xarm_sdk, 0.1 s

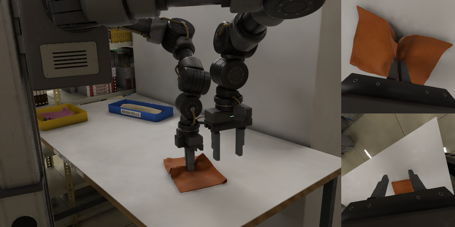R 402 -226 161, 1 0 -100, -100 -4 -1, 55. L 385 3 25, 0 0 -100, 4 -100 0, 6. Base. Camera 22 -938 514, 29 91 -29, 95 -32 -4
right.set_servo_cartesian([402.3, -225.7, 161.1, -179.7, 0.2, -87.7])
right.set_gripper_position(423)
left.set_servo_cartesian([385.5, 3.3, 24.6, -179.9, -0.1, 2.5])
left.set_gripper_position(45)
base.move(0.0, 0.0, 0.0)

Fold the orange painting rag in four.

right.set_servo_cartesian([402.3, -225.8, 160.9, -179.7, 0.2, -87.7])
left.set_servo_cartesian([385.6, 3.2, 34.4, -179.9, 0.0, 2.5])
left.set_gripper_position(53)
